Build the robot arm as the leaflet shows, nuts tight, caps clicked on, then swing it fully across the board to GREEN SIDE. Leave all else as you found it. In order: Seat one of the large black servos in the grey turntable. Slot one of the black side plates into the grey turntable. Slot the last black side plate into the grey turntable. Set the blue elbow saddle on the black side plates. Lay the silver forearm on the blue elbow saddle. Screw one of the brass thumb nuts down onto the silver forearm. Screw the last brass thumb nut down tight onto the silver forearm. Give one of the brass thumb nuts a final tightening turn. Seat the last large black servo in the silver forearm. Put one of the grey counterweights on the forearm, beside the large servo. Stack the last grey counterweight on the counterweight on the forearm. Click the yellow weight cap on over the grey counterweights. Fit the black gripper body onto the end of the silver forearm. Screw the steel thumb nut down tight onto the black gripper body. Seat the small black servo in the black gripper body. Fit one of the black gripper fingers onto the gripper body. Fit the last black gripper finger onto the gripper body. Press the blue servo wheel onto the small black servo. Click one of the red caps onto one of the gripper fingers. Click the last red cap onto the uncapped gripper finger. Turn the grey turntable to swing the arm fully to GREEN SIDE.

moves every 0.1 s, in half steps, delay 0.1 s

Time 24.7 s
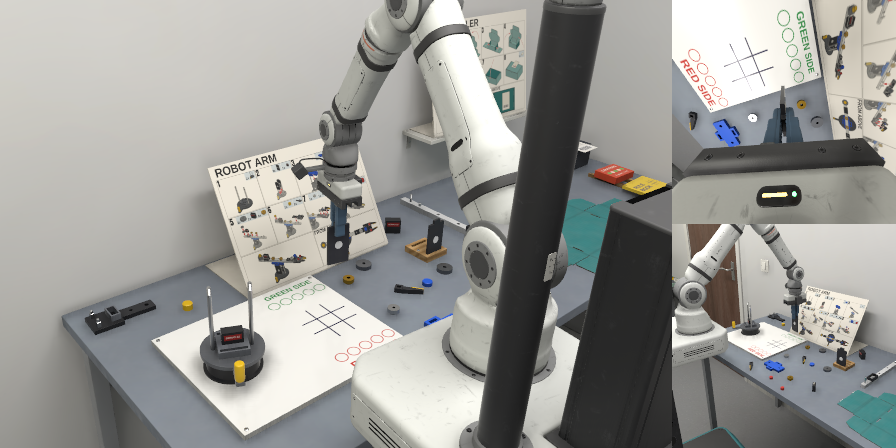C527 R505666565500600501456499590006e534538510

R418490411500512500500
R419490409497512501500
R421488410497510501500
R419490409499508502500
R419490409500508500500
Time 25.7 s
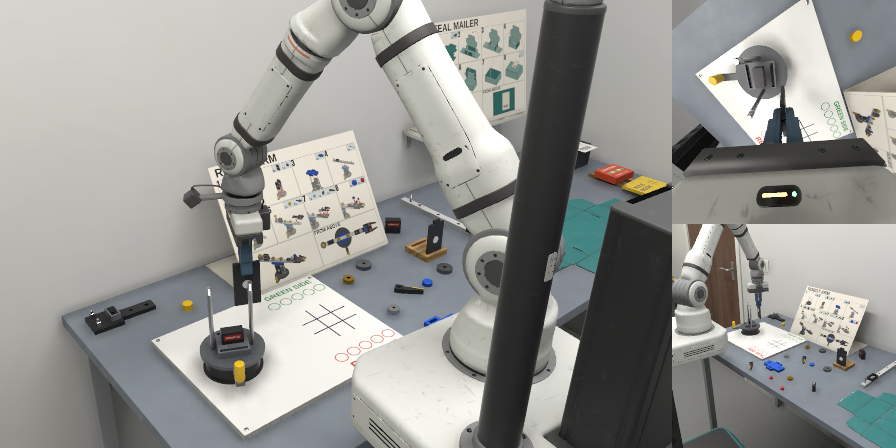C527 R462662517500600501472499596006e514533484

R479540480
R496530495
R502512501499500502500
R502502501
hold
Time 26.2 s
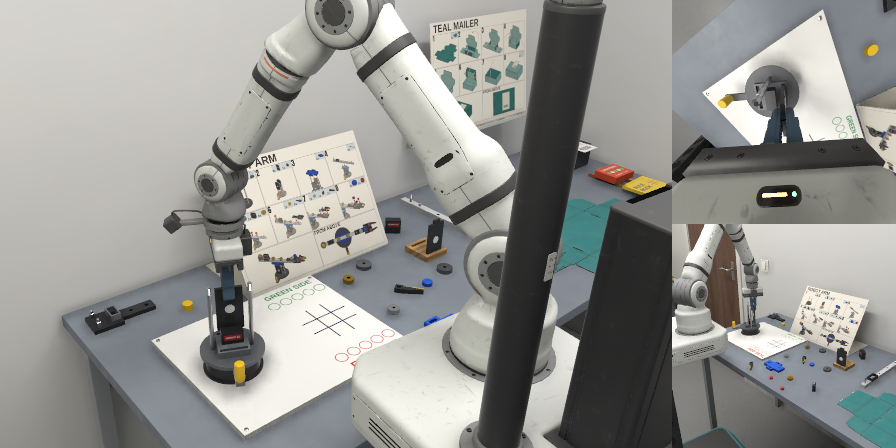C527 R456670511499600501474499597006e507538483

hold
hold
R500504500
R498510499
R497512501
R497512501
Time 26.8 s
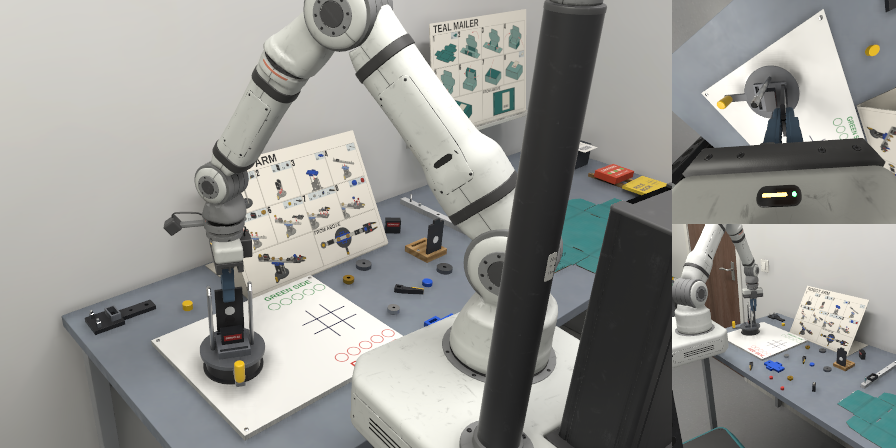C527 R456671511499600501474499597006e507539484

R500514500
R503518499
R502518501
R500514500
hold
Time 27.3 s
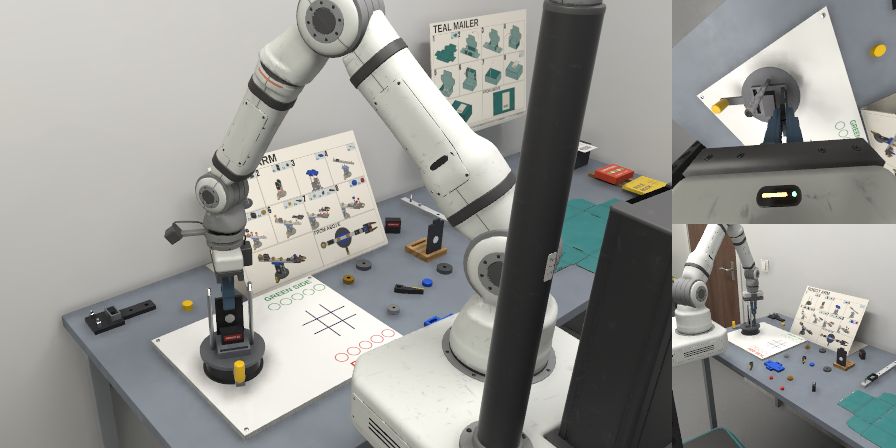C527 R456676511499600501474499597006e504541485

R500500500
hold
hold
hold
R500500500500500500516
hold
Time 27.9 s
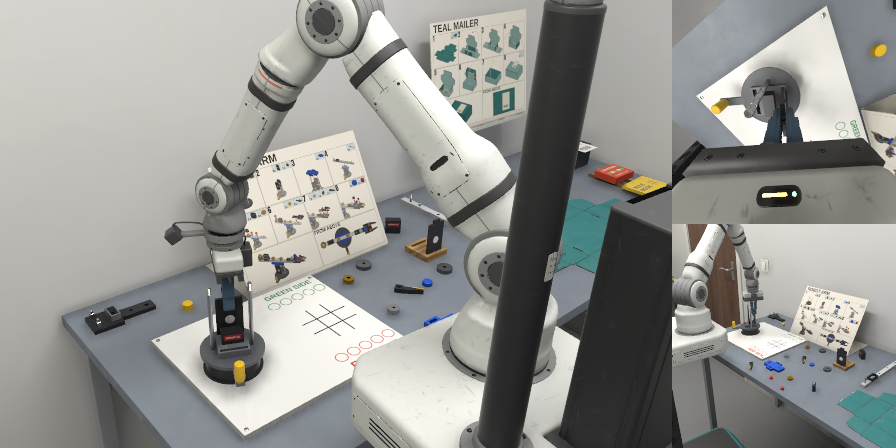C527 R456676511499600501474499597006e504541485

hold
hold
hold
hold
hold
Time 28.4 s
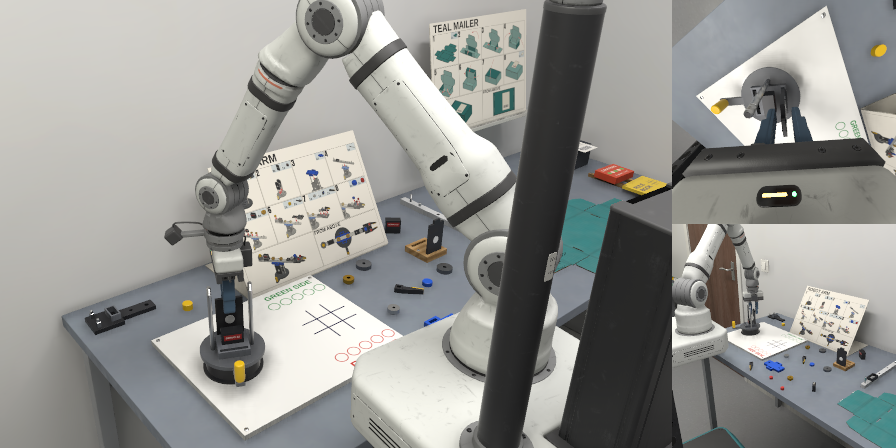C527 R456676511499600501474499597022e504541485

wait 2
R500498500
R500486500
R500468500
R505444503
R511420509500498500500
R530420528500496500500
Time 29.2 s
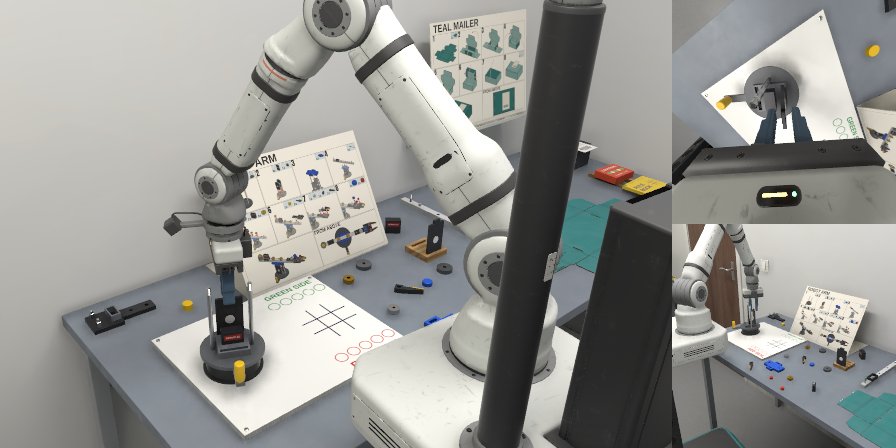C527 R456669512499600501474499597022e508538483

R559446554500494500500
R580476576500494500500
R588496583500492500500
R588506583501490498500
R589510581501490498500
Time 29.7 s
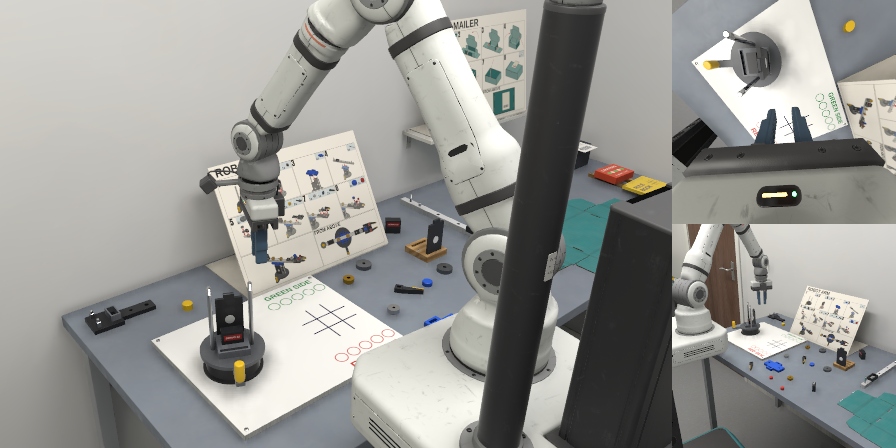C527 R472657527498600501469499595022e522530487

R589508584501490498500
R591508585500490500500
R589508584500490500500
R589508584501488498500
R587508585501488498500
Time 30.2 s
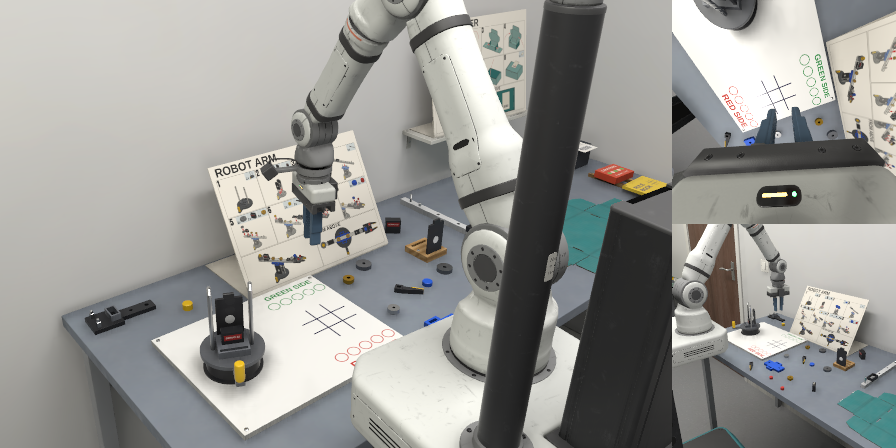C527 R496659549499600500460499592022e532531498

R588508586501488498500
R589508584501488498500
R589508584502488501500
R589508584502488501500
R588508586501488498500
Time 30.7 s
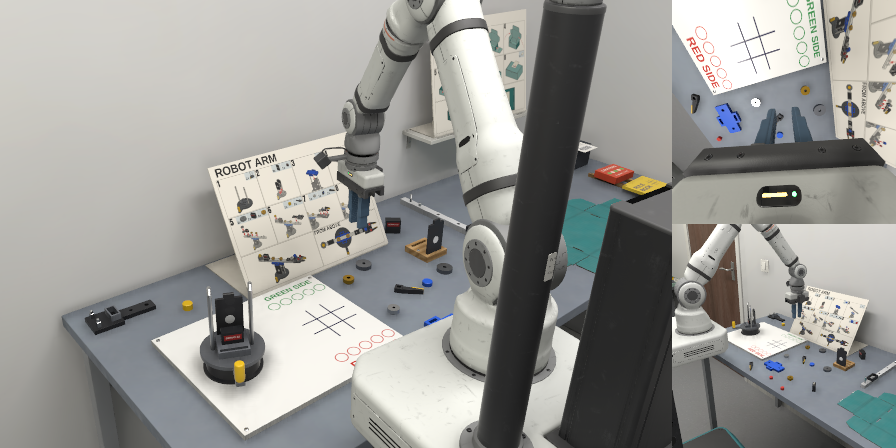C527 R520661571499600500450499587022e543535511

R587508585501490498500
R587508585501490498500
R589508584500490500500
R589508584500490500500
R589508584503492499500
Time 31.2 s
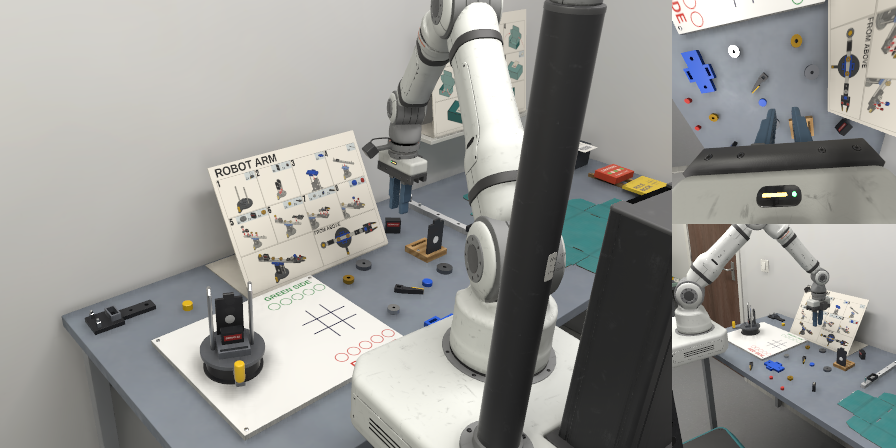C527 R544663593499600500442500581022e555544524

R588506583503492499500
R580518576500492500500
R565540563500494500500
R541550541
R517546518503498499500
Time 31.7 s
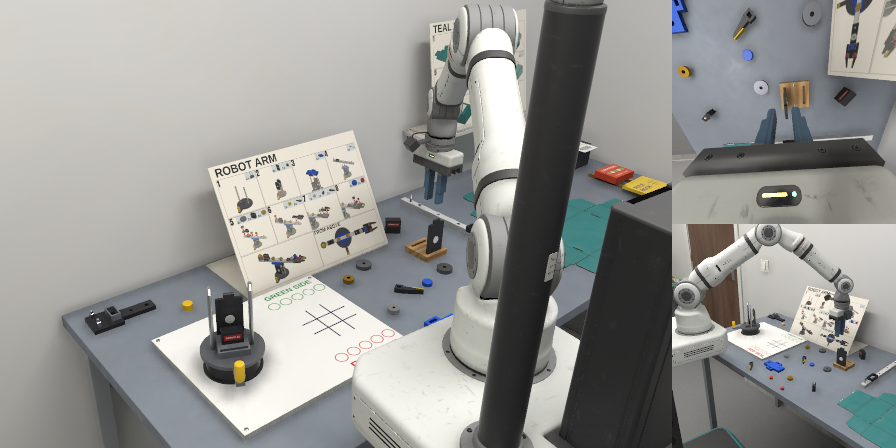C527 R566668613499600499436500577022e566558536

R503530502
R499514497
hold
R500500500
hold
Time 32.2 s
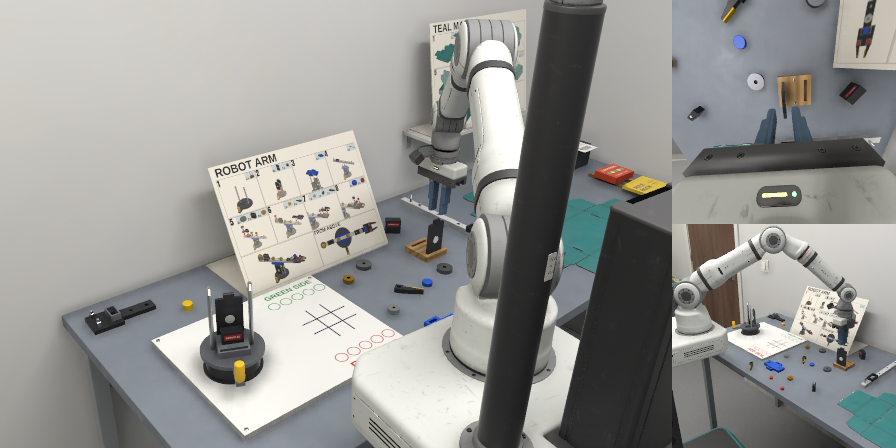C527 R568675616499600501435499576022e567563539

hold
R500516500
R500532500501502498500
R501546503
R501548503
R500542500
